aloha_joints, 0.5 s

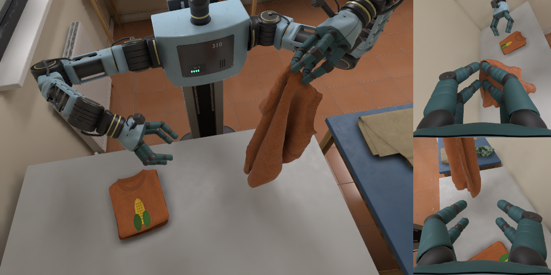R joints 123 83 -105 118 132 -58 50, 450 -190 1170, 30 75 -60, 94 -35 2, 50, tips 19 -33 131, 19 33 131, -19 34 131, -19 -34 131. L joints 91 41 -30 91 107 -93 38, 470 132 1380, 32 -79 -53, -80 7 -59, 0, tips 19 4 132, 19 -11 132, -19 -8 132, -19 7 132. Torso joints 714. Base. Camera 810 -125 1753, -53 7 -84, 23 97 -6
[1.585, 0.718, -0.516, 1.594, 1.862, -1.630, 0.669, 0.00, 0.019, 0.004, 0.132, 0.019, -0.011, 0.132, -0.019, -0.008, 0.132, -0.019, 0.007, 0.132, 2.139, 1.443, -1.841, 2.058, 2.302, -1.015, 0.880, 0.45, 0.019, -0.033, 0.131, 0.019, 0.033, 0.131, -0.019, 0.034, 0.131, -0.019, -0.034, 0.131, 0.714, 0.000, 0.000, 0.000]

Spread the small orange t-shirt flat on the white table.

[1.659, 0.688, -0.566, 1.596, 1.789, -1.682, 0.325, 0.00, 0.019, -0.026, 0.111, 0.019, 0.030, 0.101, -0.019, 0.033, 0.100, -0.019, -0.033, 0.100, 2.141, 1.442, -1.839, 2.056, 2.304, -1.018, 0.882, 0.45, 0.019, -0.033, 0.131, 0.019, 0.034, 0.131, -0.019, 0.034, 0.131, -0.019, -0.034, 0.131, 0.713, 0.000, 0.000, 0.000]
